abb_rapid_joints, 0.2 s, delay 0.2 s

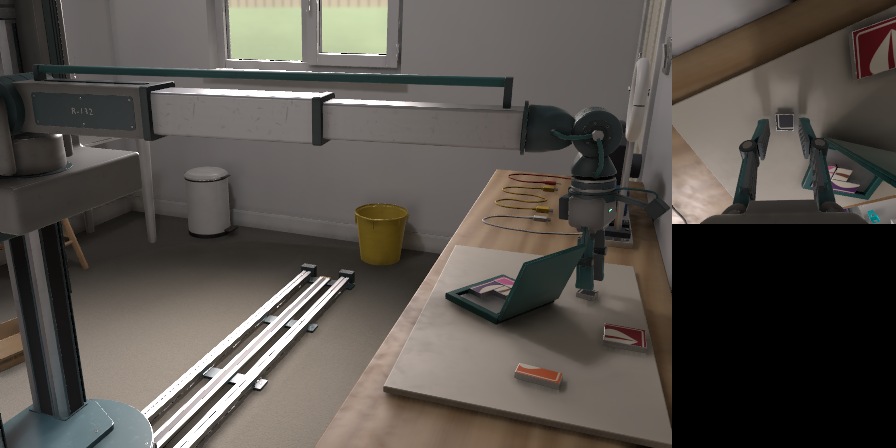R joints -5 90 292 296 -2 -85 23, 1115 88 47, 9 -3 -100, -30 -95 0, 38. Torso joints 582. Base. Camera 1078 -902 440, -35 88 -32, 93 37 0
MoveAbsJ [-5.2,90.1,291.8,296.2,-2.4,-84.8,23.0], vmax, fine, tool0;
g_MoveTo 37.5;
Set_torso [582.1];
Set_base [0.0,0.0,0.0];

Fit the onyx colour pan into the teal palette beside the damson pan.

MoveAbsJ [-5.2,89.7,291.2,295.5,-2.5,-84.3,24.3], vmax, fine, tool0;
Set_base [0.0,0.2,0.0];
